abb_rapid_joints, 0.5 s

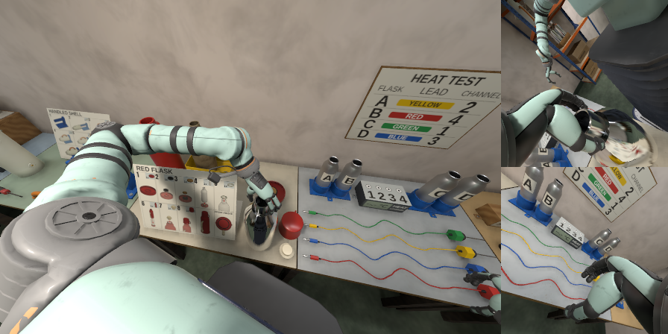R joints -2 98 -30 123 46 -42 82, 354 -429 223, 0 0 -100, 99 -12 0, 54, tips 13 6 104, 17 73 105, 3 73 105. L joints 51 67 -54 130 115 -69 -12, 303 121 308, 0 0 -100, 14 99 0, 55, tips 13 -6 104, 18 -73 105, 3 -73 105. Torso joints 354. Base. Head 27 47. Camera 79 35 743, 59 31 -75, 45 -89 -2
T_ROB_R: MoveAbsJ [-2.4,97.5,-29.6,123.0,45.6,-41.5,81.9], vmax, fine, tool0;
T_ROB_R: g_MoveTo 54.0;
T_ROB_R: Set_thumb [12.7,5.9,104.5];
T_ROB_R: Set_index [17.4,72.5,105.4];
T_ROB_R: Set_middle [3.0,72.6,105.0];
T_ROB_L: MoveAbsJ [51.3,66.6,-54.3,130.5,115.0,-69.3,-12.4], vmax, fine, tool0;
T_ROB_L: g_MoveTo 54.9;
T_ROB_L: Set_thumb [13.0,-5.8,104.3];
T_ROB_L: Set_index [17.9,-73.3,105.4];
T_ROB_L: Set_middle [3.1,-73.4,105.3];
Set_torso [354.2];
Set_base [0.0,0.0,0.0];
Set_head [26.7,46.9];

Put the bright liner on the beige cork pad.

T_ROB_R: g_MoveTo 54.1;
T_ROB_R: Set_thumb [12.8,5.9,104.5];
T_ROB_R: Set_middle [3.0,72.0,105.0];
T_ROB_L: g_MoveTo 37.5;
T_ROB_L: Set_thumb [13.0,-13.6,104.4];
T_ROB_L: Set_index [17.9,-63.7,105.4];
T_ROB_L: Set_middle [3.2,-64.0,105.3];
